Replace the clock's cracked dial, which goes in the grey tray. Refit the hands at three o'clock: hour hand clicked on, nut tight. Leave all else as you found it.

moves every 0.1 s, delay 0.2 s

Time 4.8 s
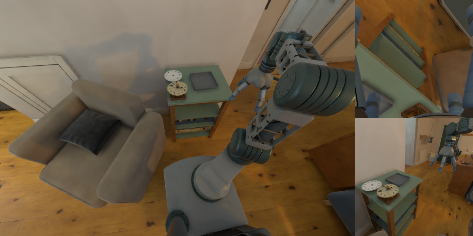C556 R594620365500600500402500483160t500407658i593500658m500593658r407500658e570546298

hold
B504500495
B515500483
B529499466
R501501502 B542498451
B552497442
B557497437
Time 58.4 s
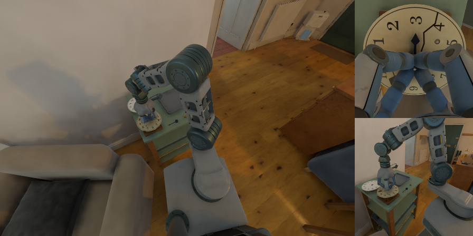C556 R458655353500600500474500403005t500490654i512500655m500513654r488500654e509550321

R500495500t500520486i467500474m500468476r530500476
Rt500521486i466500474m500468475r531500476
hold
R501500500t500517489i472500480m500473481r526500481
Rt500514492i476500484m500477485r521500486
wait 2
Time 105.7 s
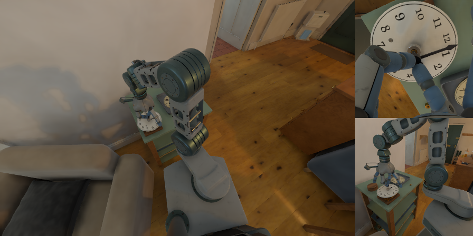C556 R458647353500600500562500578001t500490655i598500655m500510655r402500656e505547310

R500504501
R500505501
R501505500
R501505500
R500505500
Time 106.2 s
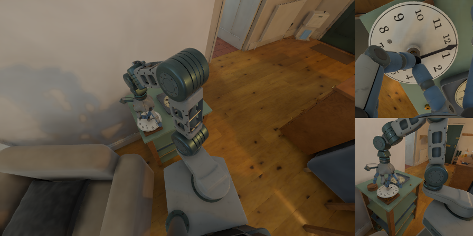C556 R458649353500600500562500578001t500490655i598500655m500510655r402500656e504547311

R500505500
R500505500
R500505500
R500505500
R500499500
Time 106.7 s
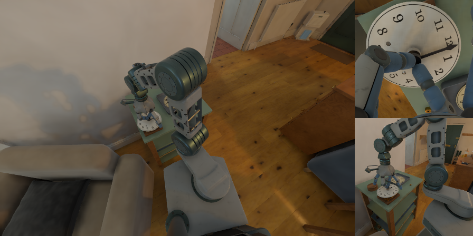C556 R458651353500600500562500578001t500490655i598500655m500510655r402500656e503547312

hold
hold
hold
hold
hold
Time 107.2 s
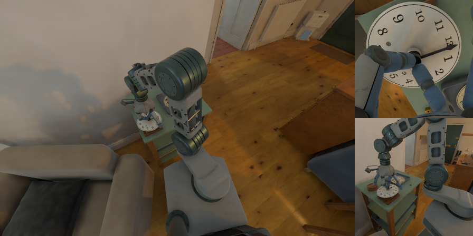C556 R458651353500600500562500578001t500490655i598500655m500510655r402500656e503547311

hold
R500499500
R500498500
R501498499501501500500
R502500499
R501503499
R500505500
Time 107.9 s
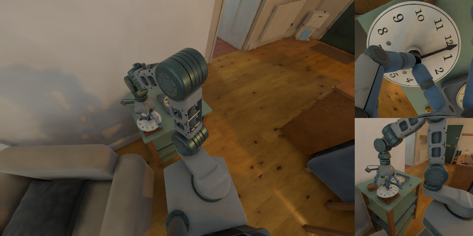C556 R458651352500600501563500578001t500490655i598500655m500510655r402500656e503547311

R501506500
R501506500
R501504500
R500500500
hold
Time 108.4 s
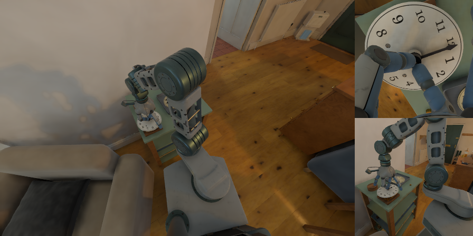C556 R458653353499600501563500578001t500490655i598500655m500510655r402500656e503547312

R501500500
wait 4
Rt500508495i501500499m500488492r499500499
Rt500500498i511500494m500498497r489500494
Rt500489501i518500489m500510501r485500491
Rt500485502i523500484m500516503r480500487
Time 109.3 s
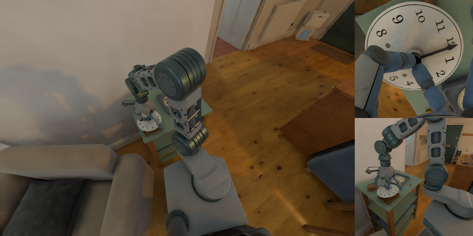C556 R458653352500600501563500578001t500490655i598500655m500510655r402500656e503547312

Rt500486503i516500488m500516504r483500488
Rt500493502i510500492m500509503r487500490
hold
Ri502500498m500501500
hold
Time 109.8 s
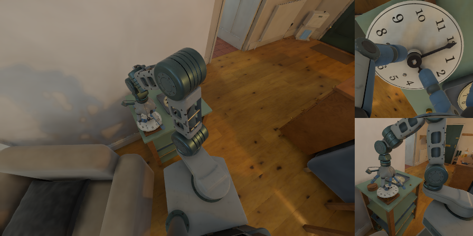C556 R458653352500600501563500578031t500475657i622500640m500525657r379500641e503547312

hold
R500495500
R500487500
R502480501
R507476502
R510482503
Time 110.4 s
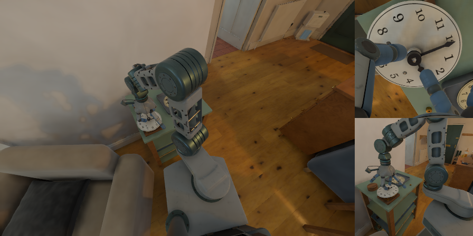C556 R458650352500600501563500578032t500474658i624500638m500525657r376500638e504547311

R509500502
R505511502
R502509501
hold
hold
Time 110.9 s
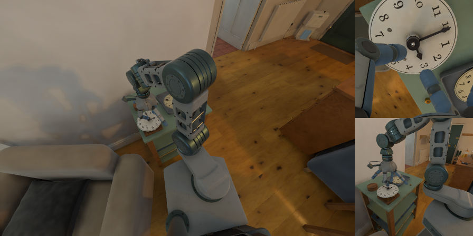C556 R462646353500600501563500578032t500474658i624500638m500525657r376500638e508546309

hold
Rt500498501i499500501m500503501r501500501
R500500500t500483504i493500506m500517505r507500506
Rt500460505i482500513m500542506r518500513
Rt500446501i474500517m500557502r526500517
Rt500450495i476500514m500553495r524500513
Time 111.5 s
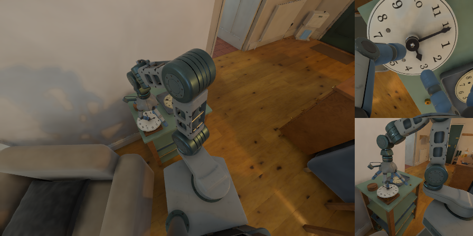C556 R462647354500600501563500578041t500470659i622500639m500529659r378500640e507547309

Rr516500508
Rm500516495
hold
hold
R505500502499497500500t500511500i488500500m500489500r511500500
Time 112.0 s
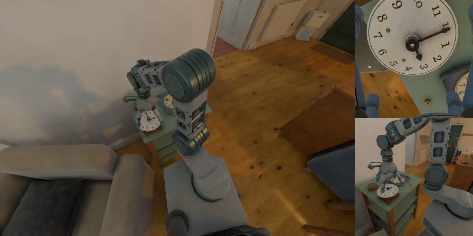C556 R462647354500600501563500578160t500408658i595500657m500592658r405500657e507547309

R510500503499492500500t500512500i487500500m500488500r512500500
R518500506500484500500t500511500i488500500m500489500r512500500
R524500508500477500500t500511500i489500500m500490500r511500500
R530500510500470499500t500512500i488500500m500489500r511500500
R533501511500465499500t500511500i488500500m500489500r511500500
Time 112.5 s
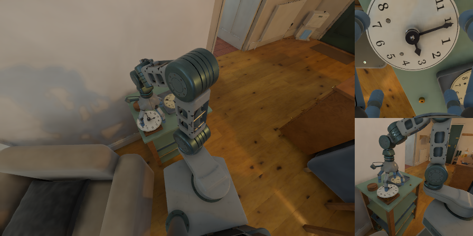C556 R466647355500600500553500585145t500419658i582500657m500582658r418500658e510546310

R534502510500462500500t500511500i488500500m500490500r511500500
R533502510500461500500t500511500i488500500m500490500r511500500
R531502510500461500500t500511500i488500500m500490500r511500500
R530503510500462500500t500511500i488500500m500489500r511500500
R530504510500462499500t500512500i488500500m500489500r511500500
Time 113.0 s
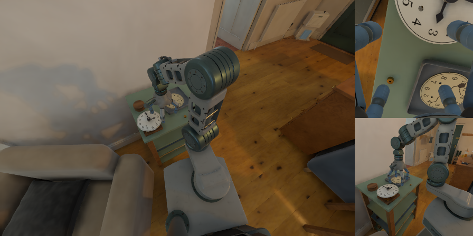C556 R483647360500600500492500600113t500436658i566500658m500568658r433500658e521546311

R530504510500462499500t500512500i488500500m500489500r512500500
R530505510500461500500t500512500i488500500m500488500r512500500
R531507510500461500500t500513500i488500500m500488500r512500500
R531511510500462499500t500513500i488500500m500487500r513500500
R530514510500463499500t500513500i487500500m500487500r513500500
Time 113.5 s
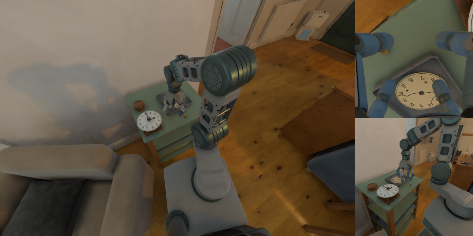C556 R499650366500600500428500570079t500454658i548500658m500552658r450500658e532546314

R526517508500467500500t500513500i487500500m500486500r513500500
R520518506500473500500t500506500i487500500m500486500r513500500
R511516503500481500500t500505499i494500499m500487499r508500499
R505512502500488500500i495500499m500493499r506500499
R502506500501494500500t500503499i497500499m500497499
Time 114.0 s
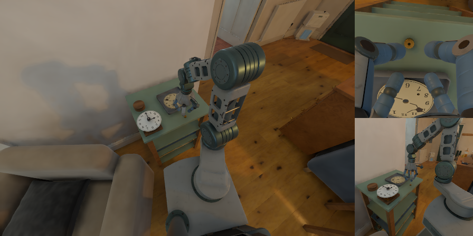C556 R513657370500600500401500515041t500473658i530500658m500533658r468500658e537547320

R500502500t500507497i490500496m500492496r509500496
Rt500502500i497500499m500496499r503500499
R500500500t500505498i491500496m500489496r510500496
R500501500500501500500t500496502i504500502m500504502r496500502
R500507500500505500500m500504502r497500502
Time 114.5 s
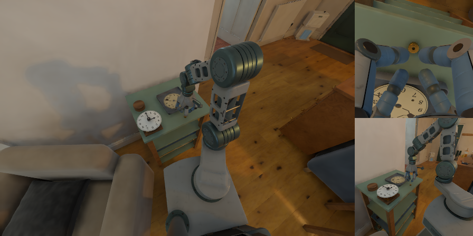C556 R514661371500600500400500503024t500479656i521500655m500522655r477500655e538548322

R500515501499511500500t500496502
R501523501500517500500
R501527501500520500500i501500501
R500523500500514500500
R500516500t500505499i496500500m500496500r504500500
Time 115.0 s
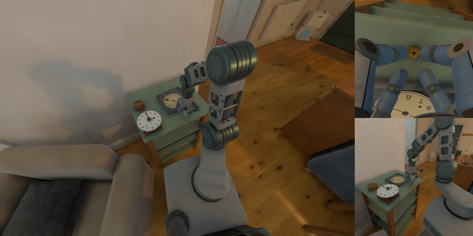C556 R515667371500600500402500518030t500475658i524500657m500524657r476500657e535549326

R500508500t500505500i495500500
R500502500500499500500t500505500i495500500m500495500r504500500
R500501500500498500500t500504500i496500500m500496500r504500500
Rt500505500i495500500m500496500r504500500
Rt500505500i495500500m500496500r504500500
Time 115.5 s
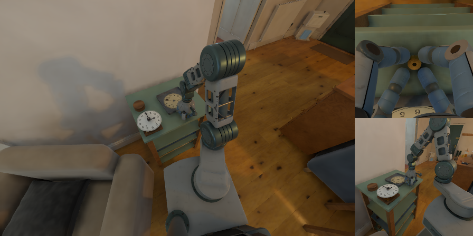C556 R515674371500600500405500530022t500480657i521500657m500521657r479500657e532551332

Rt500505500i495500500m500496500r504500500
Rt500499500i501500500m500501500r504500500
Rt500501499i498500499m500499499r501500500
R500501500t500504498i494500497m500494497r504500498
R500497500t500508497i489500495m500489495r508500496
R500491500500499500500
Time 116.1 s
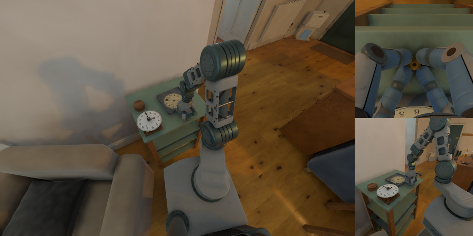C556 R515674371500600500404500529015t500484658i517500658m500518657r484500658e532551332

R499480499500494500500r508500496
R496470499500487500500
R489459497500473500500
R480452494500460500500
R469454490500451500500
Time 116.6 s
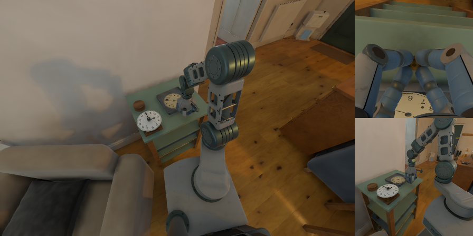C556 R513664371500600500401500515013t500485657i516500657m500517657r484500657e535549325

R461461488500447500500
R455471486499445499500
R451479485499445499500
R449486484499445500500
R448490484500445501500
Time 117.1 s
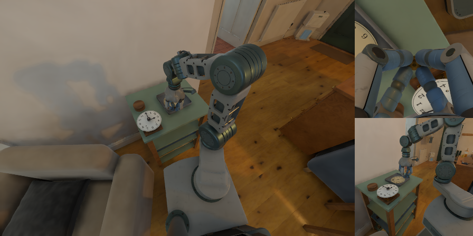C556 R495643365501600500428501430013t500485657i516500657m500517657r484500657e536546315

R446494483500446501500
R444499483500448500500
R450507484500455500500
R460514487500465500500
R477518492500479501500
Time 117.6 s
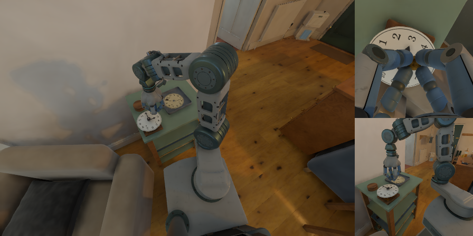C556 R467640356501600500518500402013t500485657i516500657m500517657r484500657e523548318

R489519497500490501500
R498512499
R500504500
hold
hold
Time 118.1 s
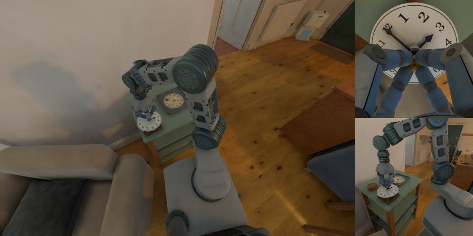C556 R457648353501600500544500410013t500485657i516500657m500517657r484500657e513550321

hold
hold
R501502500
R501504500
R501506500
R501506500
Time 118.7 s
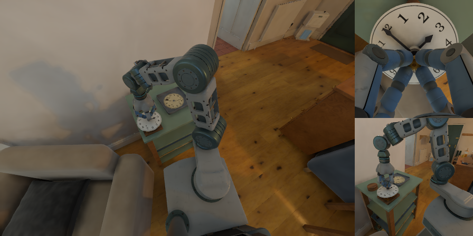C556 R458648353500600500544500410013t500485657i516500657m500517657r484500657e513550321

R500506500
R500505500i491500496m501491496r509500495
R500500500
hold
Rt500505497i494500497
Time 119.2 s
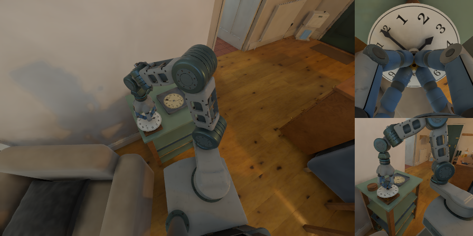C556 R458650353500600500544500410012t500486657i515500657m500517657r484500657e512551321

Rt500504498i495500498m500492497r507500497
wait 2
R500501500500507500500
R500501500500517500500
R500501500500535500500
R500501500500550500500
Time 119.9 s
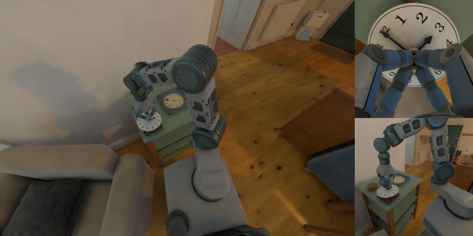C556 R458650353500600500537500407012t500486657i515500657m500517658r484500657e512550321

R500501500500558500500
R500501500500559500500
R499501500500560500500
R499501500500560500500
R499501501500560500500
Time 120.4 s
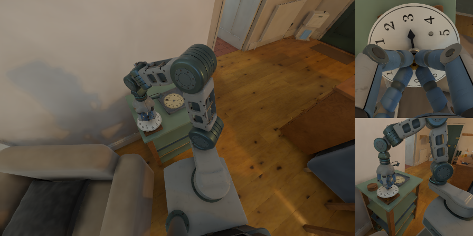C556 R458650353500600500448500415012t500486657i515500657m500517658r484500657e511550320

R499501501500559500500
R499501501500560500500
R499501501500560500500
R499501501501560500500
R499501501501560500500
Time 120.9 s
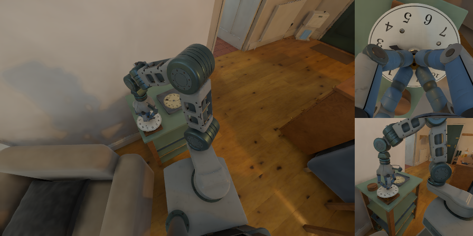C556 R458650353501600499400501506012t500486657i515500657m500517658r485500657e509549319

R499501502500560500500
R499501502500559501500
R500501502501560500500
R500501502501560500500
R500501502500560500500
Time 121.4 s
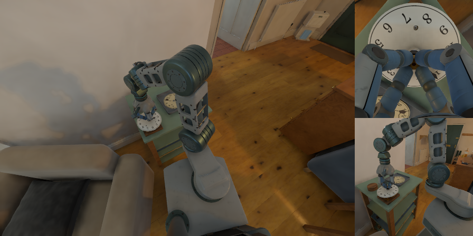C556 R458650353500600499459500591012t500485657i515500657m500516657r485500657e507548316

R500501502500560500500
R500501502500560500500i495501498m500492496r507501497
R500501502501560500500
R500501501501560500500
R500501501500560500500
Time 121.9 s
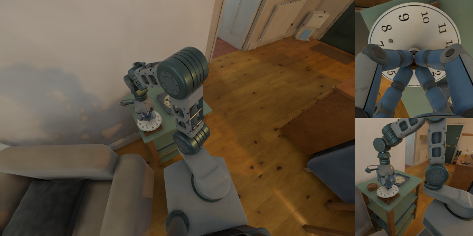C556 R458650353500600499561501579012t500485657i515500657m500516657r484500657e504547313

R501501501500560500500
R501501501500559500500e494500496
R500501501500552499500
R501501501500543499500
R500501501501526500500
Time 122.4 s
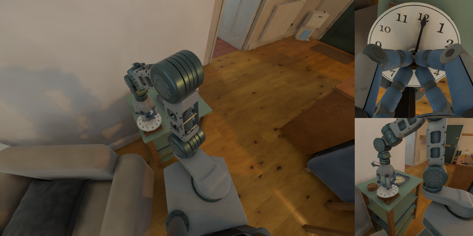C556 R458650353500600500599500484012t500485657i515500657m500516657r484500657e501547309

R501501501501510500500
R501501501500502500500i496501498r507501496
hold
hold
R500502500t500503498i497501499m500494497r506501497
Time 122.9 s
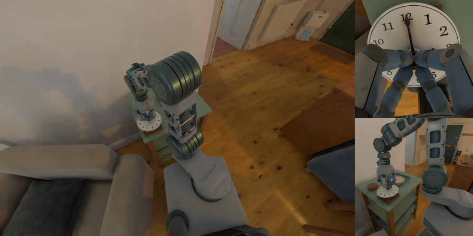C556 R458650353500600500589500455012t500485657i515500657m500516657r484500657e499547308

R500503500500499500500t500501500i499500500m500498499r502500500
R501504500500489500500t500499500i501500500m500501500r499500500
R501505500500476500500t500497500i503500500m500503500r497500500
R501505500500461500500t500495500i505500500m500505500r495500500
R500503500500449500500t500492500i507500500m500506500r493500500
R500500500500444500500m500504500r493500500
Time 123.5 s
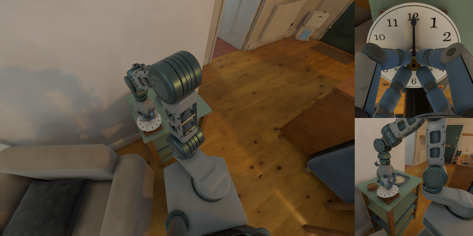C556 R458652353500600500597500477017t500483657i517500657m500519658r482500657e500547308

R500499500500444500500t500497500i503500500r497500500
R500500500500444500500r500500501
R500500500500443500500r502500500
R500500500500443500500
R500500500500444500500
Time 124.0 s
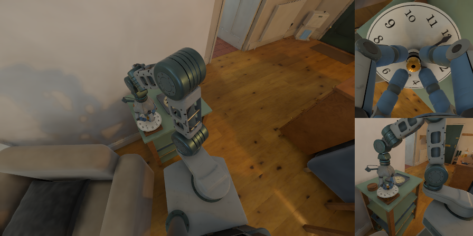C556 R458652353500600500571500571028t500477657i523500657m500523658r476500657e502547312

R501500500500444500500
R501500500500444500500
R500500500500444500500
R499500500500444500500
R500500500499443500500
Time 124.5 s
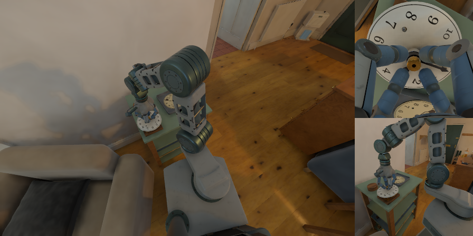C556 R458652353500600500475500597028t500477657i523500657m500523658r477500657e506548315

R501499500499443500500
R500499500500444500500
R500500500500444500500
R500501500500444500500
R500500500500444500500
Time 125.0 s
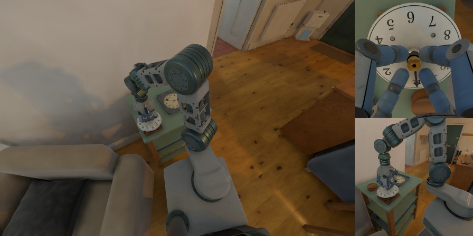C556 R458652353500600500404500527028t500477657i523500657m500523658r477500657e508549318

R500500500500444500500
R500500500500444500500
R500500500500443501500
R500500500500443500500
R500500500500444500500
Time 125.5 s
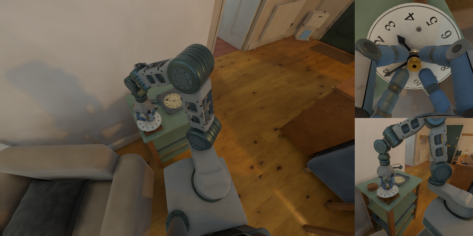C556 R458652353500600500427500432028t500477657i523500657m500523658r477500657e510549320

R500500500500444500500
R501499500500444500500
R500499500500445501500t500505500i496500500m500495500r504500500
R499500500500450501500
R500501500500460500500t500505500i496500500m500494500r504500500
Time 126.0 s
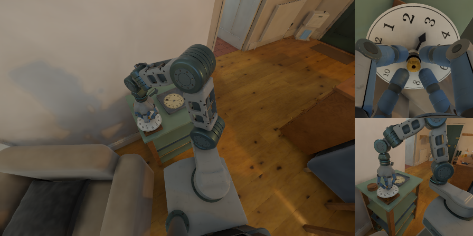C556 R458652353500600500522500402027t500477657i523500657m500523658r477500657e511550321

R500500500500483500500t500505500i495500500m500494500r504500500
R500500500500508500500t500505500m500494500r504500500
R501500500500532500500t500501500i495500500m500499499r504500500
R500500500500548500500t500502499i498500499m500496498r502500499
R500500500500556500500t500505497i494500496m500491495r506500496
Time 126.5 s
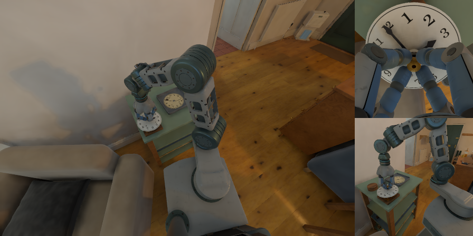C556 R458652353500600500551500414015t500483658i517500658m500517659r482500658e512551321

R500500500500557500500t500508496i490500494m500486494r511500494
R500500500500557500500t500509496i488500494m500486493r512500494
R500499500500558500500t500508496i489500495r511500495
R500499500500558499500r510500495
R500500500500557499500
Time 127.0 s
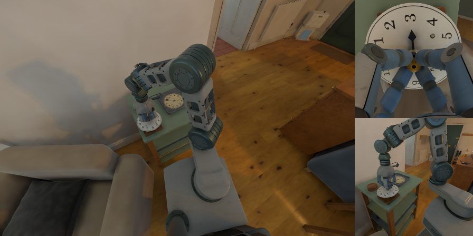C556 R458652353500600500454500411013t500484657i516500657m500516658r484500657e511550320

R500499501500557500500
R500499501500557500500
R500500501500557500500e499500499
R500499501500557500500
R500499501500557500500
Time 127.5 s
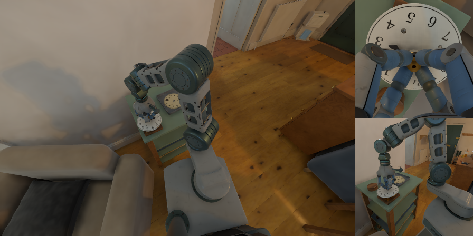C556 R458652353500600500400500496013t500484657i516500657m500516658r484500657e509549319

R500500501500558500500
R500499501500558500500
R500499501500557500500
R500500501500557500500
R500499501500557500500
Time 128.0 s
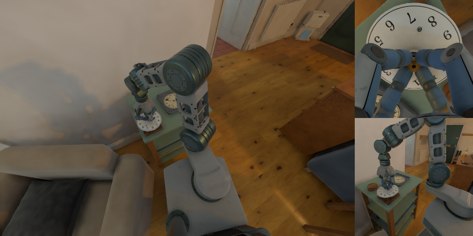C556 R458652353500600499447500585013t500484657i516500657m500516658r484500657e507548317

R500499501500557500500
R500499500500557500500
R500499500500558500500
R500500501500558499500
R500499501500557499500
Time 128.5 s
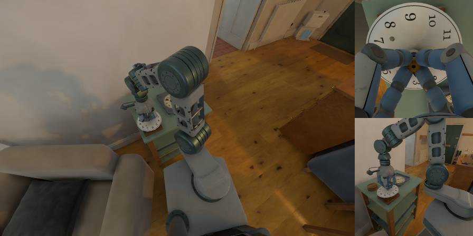C556 R458652353500600499547501588013t500484657i516500657m500516658r484500657e504548314

R500499500501557500500
R501499500501557500500
R500499500500556500500
R500500500500550500500
R500499500500541500500
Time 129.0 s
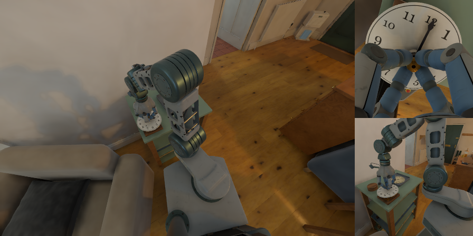C556 R458652353500600500600500503013t500484657i516500657m500516658r484500657e501547310

R500499500500524500500
hold
R500499500500501500500
hold
Rt500506497i492500496m500490495r508500496
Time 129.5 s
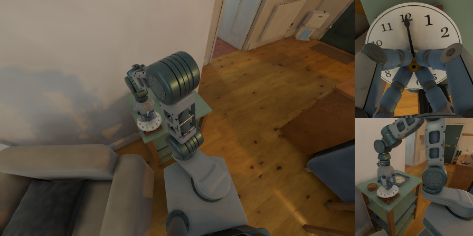C556 R458652353500600500589500455013t500484657i516500657m500516658r484500657e498547308

R500499500500500500500t500502499i497500499m500497499r503500499
R500499500500499500500t500499500i501500500m500501500r499500500
R500499500500489500500t500497500i503500500m500503500r497500500
R501500500500476500500t500495500i505500500m500505500r495500500
R501500500500461500500t500494500i506500500m500506499r494500500e508500507
R500500500500450500500i504500500
R500500500500445500500t500498500m500502499r498500500
R500500500500443500500
